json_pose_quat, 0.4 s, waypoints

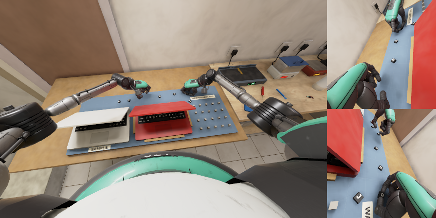R 546 -230 861, 1 -1 -100, 50 87 0, 5, tips 18 32 106, 19 60 108, 7 44 64, -10 42 57, -22 41 52. L 543 64 897, 0 1 -100, -67 74 1, 14, tips 17 -26 106, 17 -67 108, 6 -43 74, -10 -40 65, -21 -39 59. Base. Head -7 58. Camera 71 -8 1465, 53 -6 -85, -11 -99 0
{"right": {"position": [0.546, -0.230, 0.861], "rotation": [0.005, 0.258, 0.966, -0.003], "gripper": 0.005, "thumb": [0.018, 0.032, 0.106], "index": [0.019, 0.060, 0.108], "middle": [0.007, 0.044, 0.064], "ring": [-0.010, 0.042, 0.057], "little": [-0.022, 0.041, 0.052]}, "left": {"position": [0.543, 0.064, 0.897], "rotation": [0.000, -0.359, 0.933, 0.005], "gripper": 0.014, "thumb": [0.017, -0.026, 0.106], "index": [0.017, -0.067, 0.108], "middle": [0.006, -0.043, 0.074], "ring": [-0.010, -0.040, 0.065], "little": [-0.021, -0.039, 0.059]}, "base": [0.000, 0.000, 0.000], "head": [-0.114, 1.004]}

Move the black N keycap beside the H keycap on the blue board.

{"right": {"position": [0.547, -0.230, 0.860], "gripper": 0.000, "thumb": [0.018, 0.035, 0.104], "index": [0.019, 0.057, 0.106], "middle": [0.007, 0.045, 0.064], "ring": [-0.011, 0.042, 0.057], "little": [-0.021, 0.041, 0.052]}, "left": {"position": [0.545, -0.020, 0.884], "rotation": [0.004, -0.466, 0.885, 0.002], "middle": [0.006, -0.043, 0.073]}, "head": [-0.113, 1.003]}
